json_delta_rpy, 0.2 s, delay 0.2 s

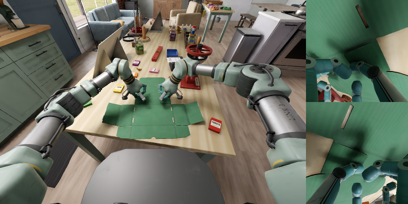R 597 -55 797, 0 40 -92, 0 92 40, 14, tips 0 7 141, 17 10 108, -16 10 108. L 596 62 796, 1 -39 -92, -1 92 -39, 15, tips 0 -8 142, 17 -9 109, -16 -10 108. Base. Head 0 47. Camera 103 0 1297, 68 0 -73, 0 -100 0

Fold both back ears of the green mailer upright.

{"right": {"position": {"x": -5.0, "y": -22.1, "z": 36.6}, "rotation": {"roll": -3.3, "pitch": -0.1, "yaw": 0.1}, "grip": 0.11, "thumb": {"thumb_x": 0.0, "thumb_y": -4.7, "thumb_z": 2.4}}, "left": {"position": {"x": -5.6, "y": 21.5, "z": 36.5}, "rotation": {"roll": 3.8, "pitch": 0.0, "yaw": -0.1}, "grip": 0.10, "thumb": {"thumb_x": 0.0, "thumb_y": 5.1, "thumb_z": 2.7}}}
